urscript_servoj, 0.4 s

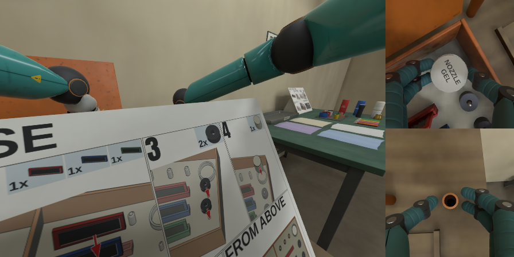R joints 81 49 -91 63 72 -40 137, 689 -274 46, 55 0 -84, -1 -100 -1, 33, tips 0 -26 145, 12 24 147, -12 25 147. L joints 92 17 -87 50 -92 54 -70, 624 -53 69, 31 -23 -92, -56 -83 2, 44, tips 0 31 145, 12 -30 146, -12 -31 147. Torso joints 485. Base. Head -34 18. Camera 185 -53 286, 78 -54 -31, -56 -83 0
servoj([1.4184, 0.8502, -1.5862, 1.1079, 1.2522, -0.6989, 2.3867]) # right
rq_move(188) # right
set_thumb([0.000, -0.026, 0.145]) # right
set_index([0.012, 0.024, 0.147]) # right
set_middle([-0.012, 0.025, 0.147]) # right
servoj([1.6016, 0.2965, -1.5208, 0.8683, -1.6014, 0.9412, -1.2278]) # left
rq_move(166) # left
set_thumb([0.000, 0.031, 0.145]) # left
set_index([0.012, -0.030, 0.146]) # left
set_middle([-0.012, -0.031, 0.147]) # left
set_torso([0.485])
set_base([0.000, 0.000, 0.0000])
set_head([-0.5996, 0.3158])

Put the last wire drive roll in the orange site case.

servoj([1.4187, 0.8510, -1.5863, 1.1092, 1.2517, -0.6993, 2.3874]) # right
rq_move(189) # right
set_index([0.012, 0.025, 0.147]) # right
servoj([1.5909, 0.2894, -1.5243, 0.8588, -1.6058, 0.9315, -1.2306]) # left
rq_move(195) # left
set_thumb([0.000, 0.015, 0.141]) # left
set_index([0.012, -0.018, 0.143]) # left
set_middle([-0.012, -0.017, 0.144]) # left
set_base([0.000, 0.000, 0.0003])
